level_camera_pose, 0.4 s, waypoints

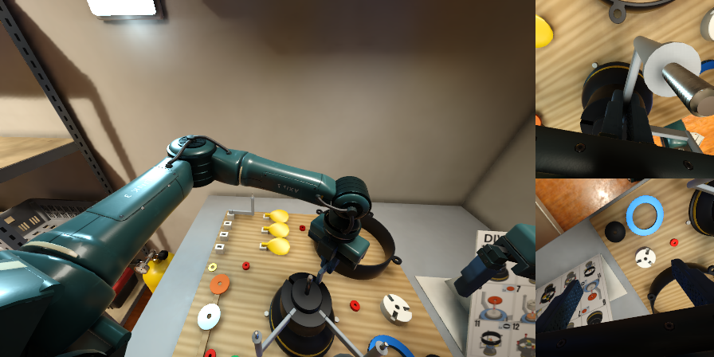R 358 287 120, 0 100 0, -93 0 35, 110. L 146 409 250, 0 100 0, 66 0 -75, 7. Base. Camera 580, 0 54 84, 100 0 0
R589572280500600500407500535110 L536602313500600500566500425007 B500500500

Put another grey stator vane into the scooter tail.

L536604313500600500566500425000
